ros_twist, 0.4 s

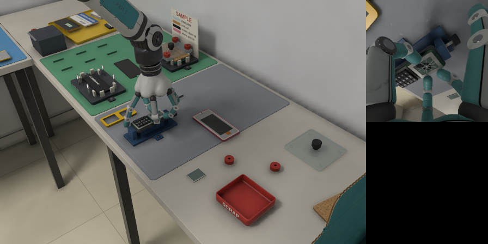R 547 358 47, 3 -7 -100, 42 -90 7, 38, tips 0 -28 131, 94 -31 143, 14 23 134, -14 22 134, -91 -29 144. Camera 464 -505 706, 14 77 -62, 98 -21 -3

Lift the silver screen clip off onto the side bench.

twist: {linear: {x: 0.002, y: 0.001, z: 0.006}, angular: {x: -0.21, y: -0.11, z: 0.00}}
gripper: {position: 0.023}
thumb: {thumb_x: 0.000, thumb_y: -0.003, thumb_z: 0.006}
index: {index_x: -0.007, index_y: 0.002, index_z: 0.002}
middle: {middle_x: 0.001, middle_y: -0.003, middle_z: -0.001}
ring: {ring_x: -0.001, ring_y: -0.004, ring_z: -0.004}
little: {little_x: 0.004, little_y: 0.001, little_z: 0.002}
